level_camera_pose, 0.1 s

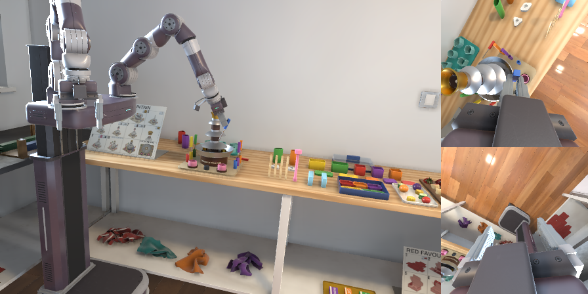R -388 201 932, 0 100 1, -87 0 -49, 94. L 34 286 1547, 41 85 31, 14 28 -95, 11. Base. Camera 1337, 1 25 97, 100 -6 0
R403550483500600501413500451094 L508572637541585531514528405011 B500500500

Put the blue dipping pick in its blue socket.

L516573642549581532527521406008
